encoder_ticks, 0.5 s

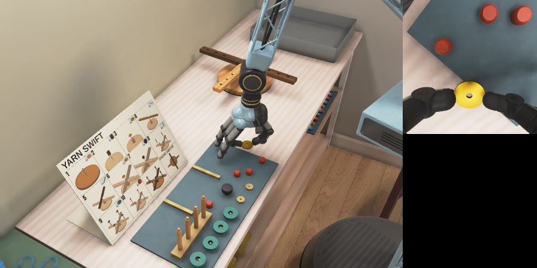R joints -32 45 1 123 -5 12 -19, 498 290 42, 0 0 -100, 54 84 0, 32, tips 0 -30 158, 30 98 175, 0 26 160, -30 95 176. Torso joints 580. Base. Camera -171 1125 1006, 55 -52 -65, -69 -73 -1
1681,2564,2065,3442,1988,2186,1836,32,0,-30,158,30,98,175,0,26,160,-30,95,176,580,0,0,2048

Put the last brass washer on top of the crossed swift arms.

1812,2512,2091,3419,1960,2265,1751,17,0,-25,156,30,99,175,0,18,157,-30,95,176,580,0,0,2048
